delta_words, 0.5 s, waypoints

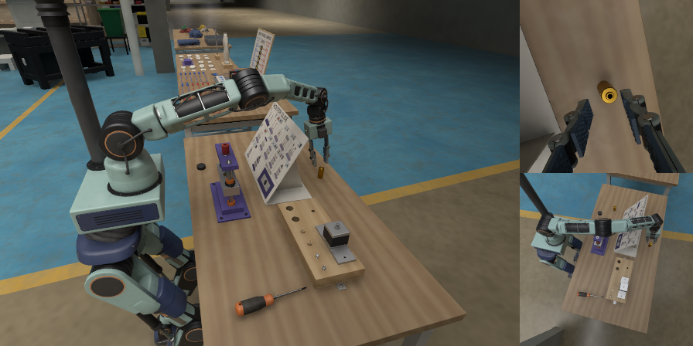R 257 606 1079, 18 98 5, 95 -18 25, 40. Base. Camera 699, 0 53 85, 100 0 0

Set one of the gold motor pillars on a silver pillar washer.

R right 9 down 44 away 3 tipright 1 B500500500
